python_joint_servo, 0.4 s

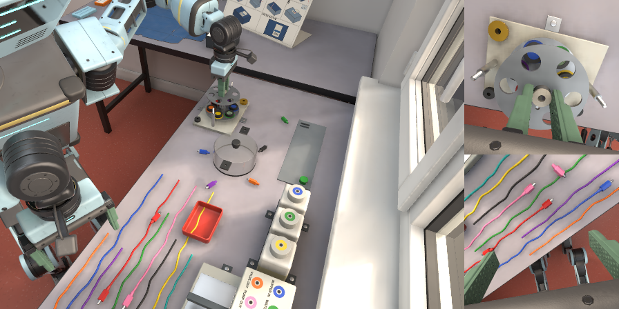R joints 144 10 -88 87 -72 96 -102, 499 9 199, 0 0 -100, 0 -100 0, 110. L joints 99 132 -71 120 104 -79 17, 211 600 103, 0 0 -100, 45 -89 0, 21. Torso joints 255. Base. Camera 858 3 732, -48 49 -73, 67 74 6
right.servo_j([2.521, 0.181, -1.537, 1.515, -1.263, 1.676, -1.785])
right.gripper.move(0.110)
left.servo_j([1.729, 2.298, -1.242, 2.099, 1.820, -1.382, 0.294])
left.gripper.move(0.021)
torso.move(0.255)
base.move(0.000, 0.000, 0.000)

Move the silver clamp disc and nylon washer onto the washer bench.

right.servo_j([2.521, 0.184, -1.537, 1.519, -1.263, 1.676, -1.784])
left.servo_j([1.634, 2.075, -1.135, 1.888, 1.799, -1.418, 0.318])
left.gripper.move(0.000)
